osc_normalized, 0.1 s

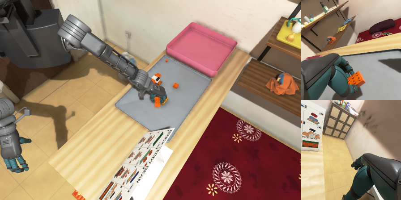R 637 9 1011, 0 0 -100, 100 0 0, 96, tips 15 -12 123, 21 106 124, 4 106 125, -13 107 122. L 398 635 888, 0 1 -100, -15 -99 -1, 25, tips 15 -26 124, 23 -67 125, 6 -67 125, -10 -43 56. Base. Camera 950 424 1781, -53 16 -83, 21 98 5

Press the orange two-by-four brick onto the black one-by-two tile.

[0.000, 0.000, 0.000, 0.000, 0.000, 0.000, -1.00, 0.000, 0.000, 0.000, 0.000, 0.000, 0.000, 0.000, 0.000, 0.000, 0.000, 0.000, 0.000, -0.141, 0.022, 0.052, 0.000, -0.001, -0.121, 0.79, 0.000, 0.000, 0.000, 0.001, -0.001, 0.006, 0.000, 0.000, 0.000, 0.000, -0.006, 0.001, 0.000, 0.000, 0.000]
